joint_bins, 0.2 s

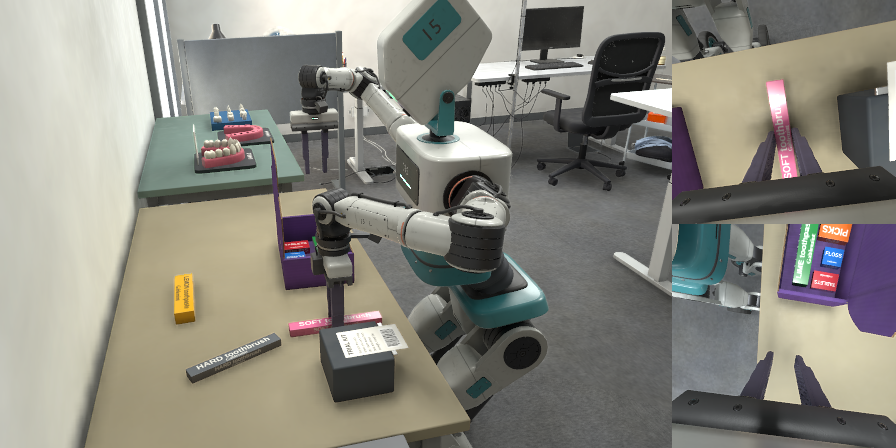R joints 144 60 -113 117 -56 101 -36, 339 -270 967, 0 0 -100, 100 2 0, 39. L joints 121 65 -115 123 102 -86 57, 370 285 816, 0 1 -100, -4 100 1, 30. Torso joints 200. Base. Camera 500 1265 1482, -13 -90 -41, -99 15 -3

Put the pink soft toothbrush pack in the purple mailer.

128 128 128 128 128 128 128 77 128 128 128 128 128 128 128 54 128 128 128 128
